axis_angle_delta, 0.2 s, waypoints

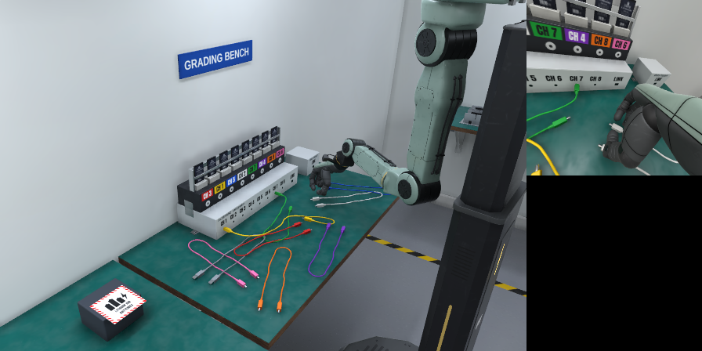R 508 -129 48, 7 30 -95, 86 -50 -9, 12, tips 22 34 129, 24 78 131, 8 53 90, -13 48 79. Base. Camera -300 1133 860, 58 -68 -45, -75 -66 2

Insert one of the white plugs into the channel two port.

position: -0.4 -3.7 -0.1; rotation: -0.94 -0.27 0.23 1.0; gripper: 1.2; thumb: 0.0 0.0 0.0; index: 0.0 0.0 0.0; middle: 0.0 0.0 -0.1; ring: 0.0 0.1 0.0
base: 0.0 0.0 -0.1
